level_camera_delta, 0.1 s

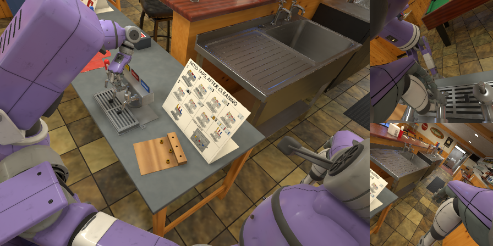R 282 335 209, 12 97 19, 68 -22 70, 96, tips 15 -12 123, 21 106 124, 4 106 125, -12 107 122. L -248 672 832, -3 100 2, 46 0 89, 23, tips 15 -26 125, 24 -64 125, 6 -64 124, -11 -43 56. Base. Camera 857, 8 75 66, 99 -10 0

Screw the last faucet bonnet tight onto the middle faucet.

R500500500500500500500 L499500499500545501485t501473491i498515495m500509496r500500500 B500500500
